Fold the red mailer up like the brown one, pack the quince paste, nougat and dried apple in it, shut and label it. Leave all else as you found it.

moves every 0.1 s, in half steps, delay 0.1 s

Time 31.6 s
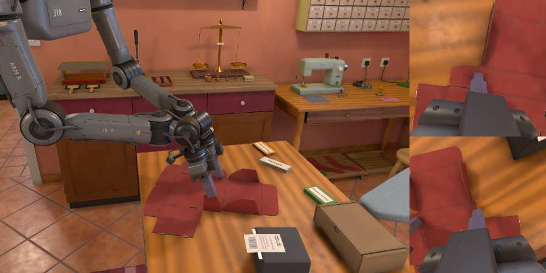C525 R507643450535593495484501401000e400579433 L515657499536593494484500401000e424577552

R503546541522500497500
R500552526525500497500
R497550510525500497500 L493512505
R497534508515500497500 L498496529
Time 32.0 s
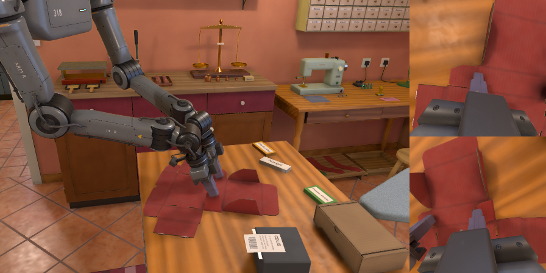C525 R508651460538592510484517403000e400578443 L515657499536593494484500401000e424577552

R495520503 L504480559
R498510503 L512480584
R500508503 L515494587e488498541
R499512502 L509508566
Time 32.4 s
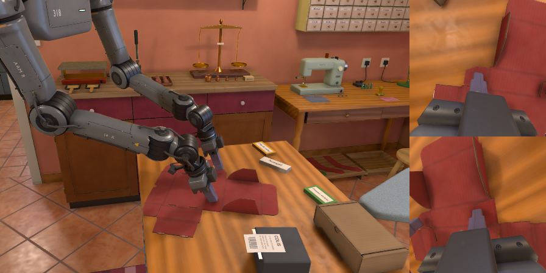C525 R508655461539591516485524404000e400578445 L516654510535593494484500401000e421578558

R497514500 L506514543
L502518517
R496516499 L497516498
L496508479
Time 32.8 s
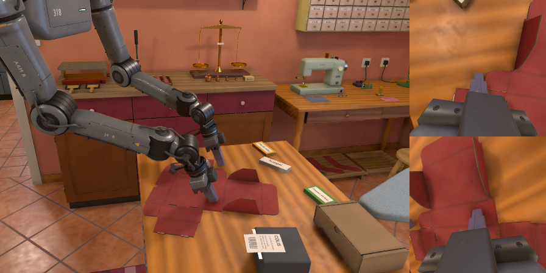C525 R508655461539590516485524404000e401577445 L517656520535593494484500401000e421577562

L497500472
L496492476
L494480485
R495514503502500501500 L494468482
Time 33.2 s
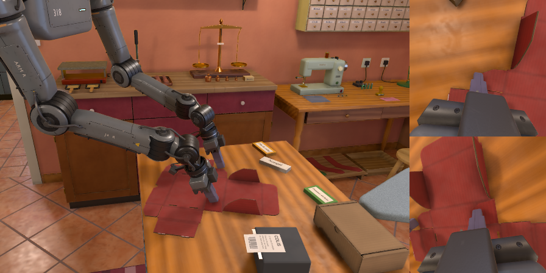C525 R509655461539590516485524404000e401577445 L517656517536593495485501401000e421577560

L493460477
L490456464
L491460454
L488474444
